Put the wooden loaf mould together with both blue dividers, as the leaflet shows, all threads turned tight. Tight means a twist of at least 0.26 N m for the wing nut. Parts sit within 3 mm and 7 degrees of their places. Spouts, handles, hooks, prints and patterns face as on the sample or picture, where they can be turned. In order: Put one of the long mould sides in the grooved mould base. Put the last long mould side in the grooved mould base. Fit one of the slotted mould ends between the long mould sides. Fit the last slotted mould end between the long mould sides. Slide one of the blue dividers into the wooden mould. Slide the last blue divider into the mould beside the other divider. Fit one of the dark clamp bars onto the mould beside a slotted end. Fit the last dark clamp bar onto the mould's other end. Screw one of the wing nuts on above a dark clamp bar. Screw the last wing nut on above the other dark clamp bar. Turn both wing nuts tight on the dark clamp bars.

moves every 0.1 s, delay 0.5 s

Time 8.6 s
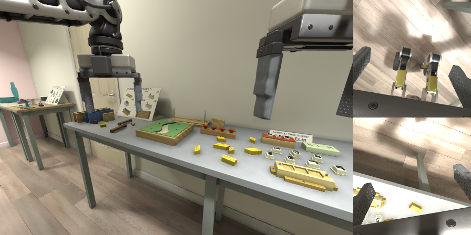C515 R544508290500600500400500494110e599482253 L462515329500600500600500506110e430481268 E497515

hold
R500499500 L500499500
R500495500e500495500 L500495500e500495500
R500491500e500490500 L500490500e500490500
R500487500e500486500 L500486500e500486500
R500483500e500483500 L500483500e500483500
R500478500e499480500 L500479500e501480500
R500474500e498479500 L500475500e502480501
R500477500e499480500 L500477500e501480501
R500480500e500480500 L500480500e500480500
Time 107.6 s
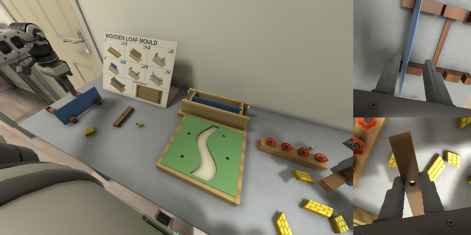C547 R606582279500600500536500407022e627534210 L386582365500600500409500542032e387528292 E526547

L500519500
L500514500
L501510500
L500507500
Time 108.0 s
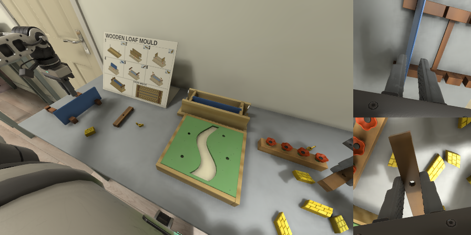C547 R606582279500600500536500407022e627534210 L387586364500600500409500541018e387528292 E526547

hold
hold
L501500500500500500482
hold
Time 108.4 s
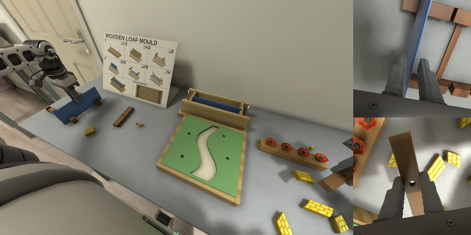C547 R606582279500600500536500407022e627534210 L387595364500600500409500541018e388528292 E526547

hold
L498500501
hold
L498500501500500501500
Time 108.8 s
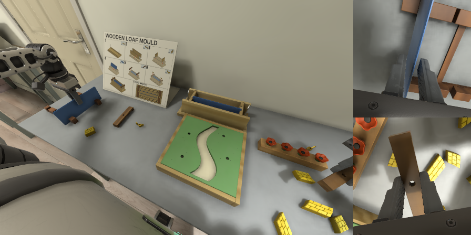C547 R606582279500600500536500407022e627534210 L387595364500600500409500541003e388528293 E526547

hold
hold
L498494501
L498485501
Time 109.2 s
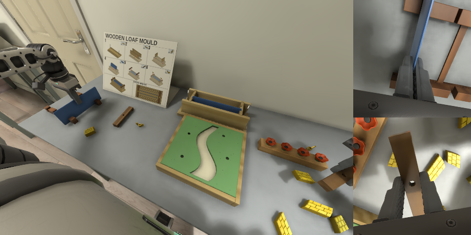C547 R606582279500600500536500407022e627534210 L387595364501600500409501541002e388528293 E526547

L498473501
L501464501
L511467499500503500500
L523475499500507500500
L536484499500511500500
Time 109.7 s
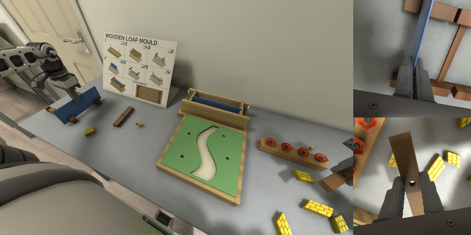C547 R606582279500600500536500407022e627534210 L387593364501600499409501541002e388528293 E526547

L547491499500513499500
L552494499500514499500
L554494499501515499500
L554493499501515499500
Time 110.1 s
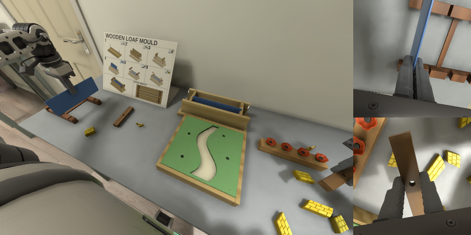C547 R606582279500600500536500407022e627534210 L392579364500600500411500546002e387528292 E526547

L553493499500515499500
L553494499500515499500e514491518
L553494499501515499500e516489519
L553493499501515499500e518489520
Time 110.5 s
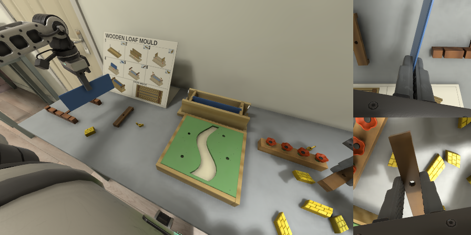C547 R606582279500600500536500407022e627534210 L414576364501600501423500564002e389526295 E526547

L552493499501515499500e521491522
L553494499501515499500e524489522
L553495498501515499500
L553493499501515500500
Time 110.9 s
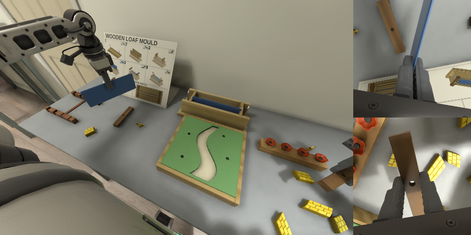C547 R606582279500600500536500407022e627534210 L438573363502600502440500580002e395523304 E526547

L553493499501515499500
L553494499501515499500
L552494499501515499500
L553493499501515500500
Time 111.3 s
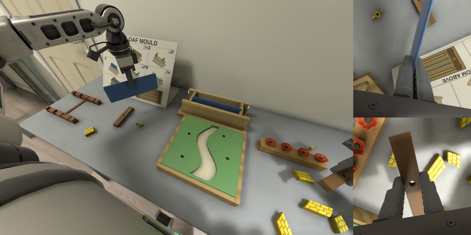C547 R606582279500600500536500407022e627534210 L464570363503600503463499593002e406518314 E526547

L553494499501514500500
L553494499501514499500
L552493499502515499500e543493508
L552493499502515499500e545492505
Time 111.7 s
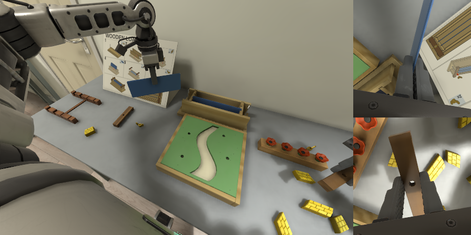C547 R606582279500600500536500407022e627534210 L488567362504600503485498599002e421515323 E526547

L553493499502515500500
L553494499502515500500
L552495499501515500500
L548498499501514500500
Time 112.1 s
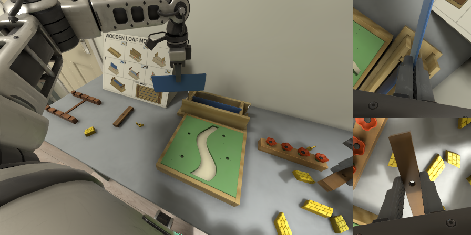C547 R606582279500600500536500407022e627534210 L509565362505600503505496600002e441512328 E526547

L542503498501512501500
L528512499499508502500
L513519500498504503500
L503520500498501504500
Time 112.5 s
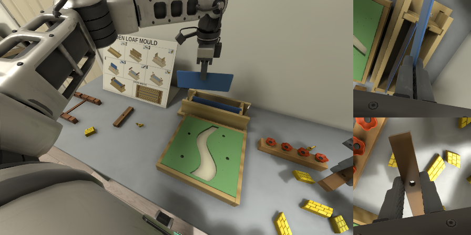C547 R606582279500600500536500407022e627534210 L535562362506600504530495595002e464511328 E526547

L500515500499500503500
L499508500
L499502500
hold
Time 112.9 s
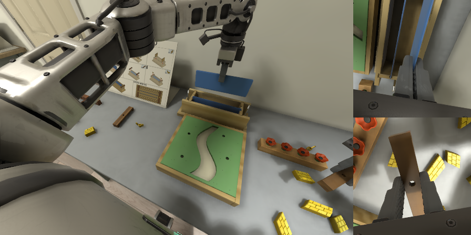C547 R606582279500600500536500407022e627534210 L545568361502600501540498591002e481515324 E526547

hold
L500505500499500500500
L500509500
L500510500
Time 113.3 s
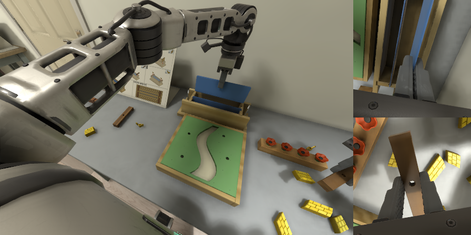C547 R606582279500600500536500407022e627534210 L545571361500600501540499591002e483517324 E526547

L500509501
L500508501
L500509500
L500515499
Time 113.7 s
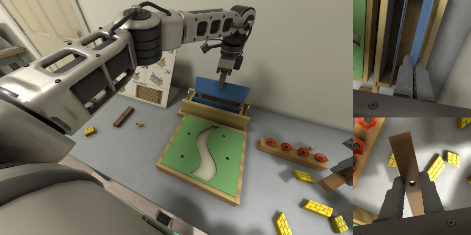C547 R606582279500600500536500407022e627534210 L545574361500600500540500591002e483519324 E526547

L499521500
L500523500
L500523500
L500521500
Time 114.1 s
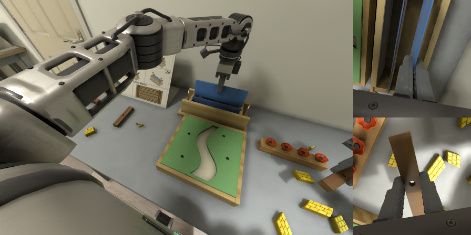C547 R606582279500600500536500407022e627534210 L545577361500600500540500591002e483521324 E526547

L500517500
L500512500
L500507500
L500503500
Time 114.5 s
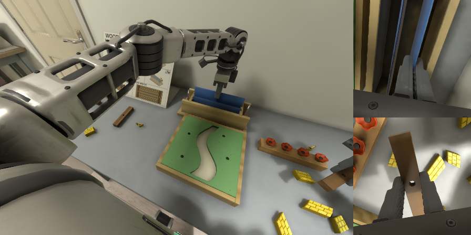C547 R606582279500600500536500407022e627534210 L545587361500600500540500592002e483526325 E526547

hold
hold
L500502500499500500514
hold
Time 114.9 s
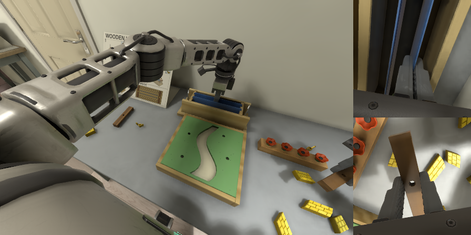C547 R606582279500600500536500407022e627534210 L545592361500600500540500592002e484529324 E526547

L500501500500500500500
hold
R498499503500499500500 L500495500
R496499508500497500500 L500489500
R491497517500494500500 L499481501
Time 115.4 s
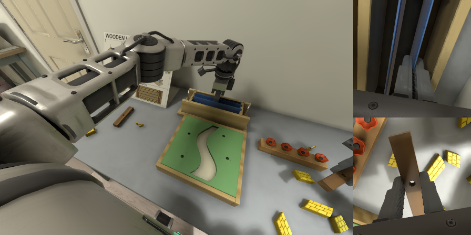C547 R606582279500600500536500407022e627534210 L545593361500600499540501592016e484529324 E526547

R484496528500491500500 L497472501
R479494537500488500500 L489473500
R476494543500485500500 L476483499
R474493546501484499500 L463492500
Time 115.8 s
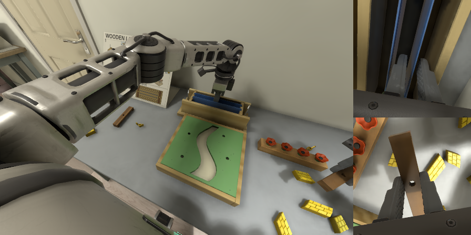C547 R605582280500600500537500407022e627534212 L545592361500600500540500591016e484528324 E526547

R473493547501485499500 L452497501
R474493546501485500500 L446500500
R474493546500484500500 L445501500e445493503
R474493546500484500500 L445500500500500501500
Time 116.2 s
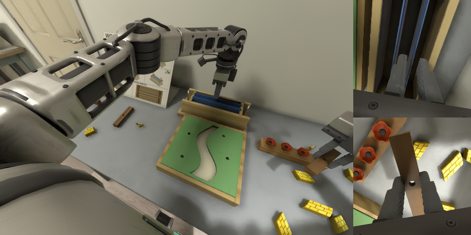C547 R596580296499600499554500416022e624536230 L540581361500600500540500592016e476522327 E526547

R474493547501484500500 L445500500
R475493546501484500500 L445501500
R475494545501485500500 L446501500
R479496539501487500500 L450500500
